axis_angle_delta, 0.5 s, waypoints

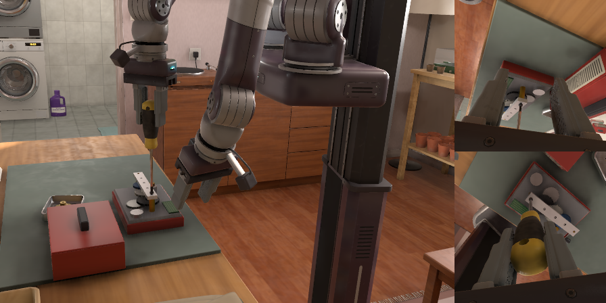R 387 192 1088, 0 0 -100, 90 -44 0, 32. L 308 322 970, 25 -40 -88, 86 51 1, 50. Base. Camera 352 1134 1331, -13 -94 -31, -99 12 4

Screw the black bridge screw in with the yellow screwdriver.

right position: 0.1 0.0 0.6; rotation: 0.02 0.01 1.00 30.6; gripper: 0.0
left position: 0.1 0.0 0.0; rotation: -0.44 0.90 0.01 0.1
base: 0.0 0.0 0.0
